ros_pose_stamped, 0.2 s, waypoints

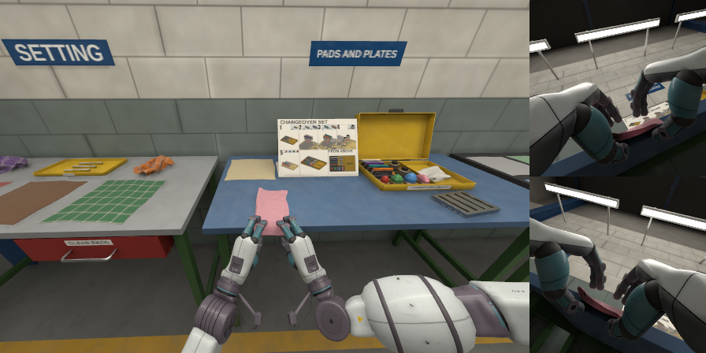R 695 -60 849, 91 38 -18, 16 8 98, 41, tips 22 26 153, 30 87 154, 6 87 155. L 693 13 851, 92 -36 -17, -16 7 -99, 45, tips 22 -24 153, 30 -89 155, 6 -90 154. Base. Camera 257 0 1301, 88 0 -48, 0 -100 0
right_pose: {position: {x: 0.6954, y: -0.0600, z: 0.8487}, orientation: {x: 0.421, y: 0.643, z: 0.530, w: 0.359}}
right_gripper: {position: 0.0412}
right_thumb: {thumb_x: 0.0219, thumb_y: 0.0255, thumb_z: 0.1533}
right_index: {index_x: 0.0301, index_y: 0.0873, index_z: 0.1545}
right_middle: {middle_x: 0.0056, middle_y: 0.0869, middle_z: 0.1547}
left_pose: {position: {x: 0.6927, y: 0.0134, z: 0.8514}, orientation: {x: -0.429, y: 0.634, z: -0.530, w: 0.365}}
left_gripper: {position: 0.0448}
left_thumb: {thumb_x: 0.0219, thumb_y: -0.0242, thumb_z: 0.1533}
left_index: {index_x: 0.0295, index_y: -0.0890, index_z: 0.1548}
left_middle: {middle_x: 0.0059, middle_y: -0.0898, middle_z: 0.1542}
base: {forward: 0.0000, left: 0.0000, turn_left: 0.000}

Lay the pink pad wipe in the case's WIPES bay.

right_pose: {position: {x: 0.6954, y: -0.0600, z: 0.8487}, orientation: {x: 0.421, y: 0.643, z: 0.530, w: 0.358}}
right_gripper: {position: 0.0338}
right_thumb: {thumb_x: 0.0209, thumb_y: 0.0295, thumb_z: 0.1533}
right_index: {index_x: 0.0301, index_y: 0.0833, index_z: 0.1545}
right_middle: {middle_x: 0.0056, middle_y: 0.0819, middle_z: 0.1547}
left_gripper: {position: 0.0367}
left_thumb: {thumb_x: 0.0209, thumb_y: -0.0282, thumb_z: 0.1533}
left_index: {index_x: 0.0295, index_y: -0.0830, index_z: 0.1548}
left_middle: {middle_x: 0.0059, middle_y: -0.0848, middle_z: 0.1542}
base: {forward: -0.0001, left: 0.0000, turn_left: 0.000}
